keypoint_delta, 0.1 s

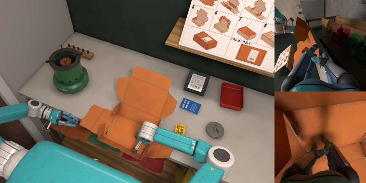R 39 1064 520, -8 93 35, -20 -35 91, 0, tips 0 21 111, 13 0 129, 0 26 131, -22 0 129. L -320 1077 602, 92 33 -22, -40 74 -54, 0, tips 0 -20 112, 18 0 130, 0 -24 130, -18 0 131. Base. Camera 1945, 1 80 60, 100 -1 0

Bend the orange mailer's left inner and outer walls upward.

R503511500501502497501502497t500501499i515500503m500496499r485500504 L498543497511474502507475506t500498499i501500500m500503499r501500499 B500500500
